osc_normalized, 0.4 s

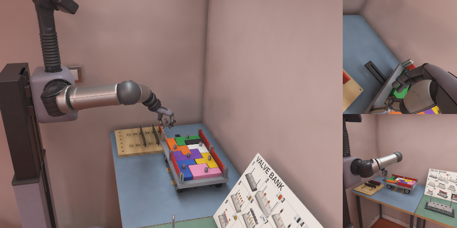R 521 5 142, 3 -2 -100, 100 0 3, 18, tips 13 24 105, 20 55 106, 6 55 105, -8 34 55. Base. Camera 232 -1395 873, 20 88 -42, 98 -22 1

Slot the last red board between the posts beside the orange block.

[0.029, 0.554, -0.203, 0.010, 0.026, 0.002, 0.55, 0.000, 0.000, 0.000, 0.000, 0.000, 0.000, 0.000, 0.000, 0.000, 0.000, 0.000, 0.000, 0.000, 0.000, 0.000]
